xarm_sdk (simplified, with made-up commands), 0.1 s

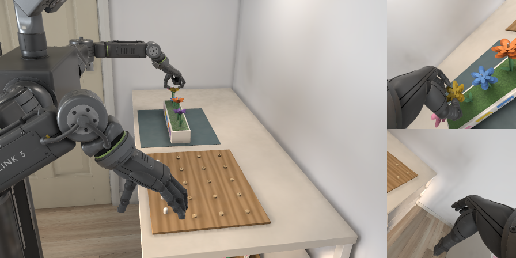R 360 -439 286, 0 0 -100, 100 0 0, 81, tips 13 -10 103, 18 89 104, 3 90 105, -11 90 102, -24 88 86. L 436 594 151, 0 0 -100, -100 -9 0, 20, tips 14 -17 91, 14 -62 91, 5 -36 63, -8 -34 55, -18 -33 50. Base. Camera 376 -924 661, 9 90 -42, 100 -8 4
right.set_servo_cartesian([360.0, -439.3, 286.3, -179.9, 0.0, 90.0])
right.set_gripper_position(850)
right.move_thumb(12.5, -10.3, 103.3)
right.move_index(17.8, 89.0, 104.3)
right.move_middle(3.3, 89.6, 105.3)
right.move_ring(-10.6, 89.9, 102.2)
right.move_little(-23.7, 87.8, 85.8)
left.set_servo_cartesian([435.6, 593.9, 150.9, -179.9, 0.0, -84.8])
left.set_gripper_position(211)
left.move_thumb(13.5, -16.6, 90.6)
left.move_index(13.8, -62.0, 91.4)
left.move_middle(5.2, -36.4, 62.6)
left.move_ring(-8.1, -33.7, 55.3)
left.move_little(-18.3, -33.1, 49.7)
base.move(0.0, 0.0, 0.0)

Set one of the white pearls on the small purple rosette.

right.set_servo_cartesian([360.0, -439.2, 286.4, -179.9, 0.0, 90.0])
left.set_servo_cartesian([436.6, 594.2, 159.1, -179.9, 0.1, -84.8])
left.set_gripper_position(216)
left.move_thumb(13.3, -17.2, 91.0)
left.move_index(13.6, -62.0, 91.4)
left.move_middle(5.2, -36.4, 62.7)
left.move_ring(-8.1, -32.9, 54.8)
left.move_little(-18.0, -33.3, 48.8)
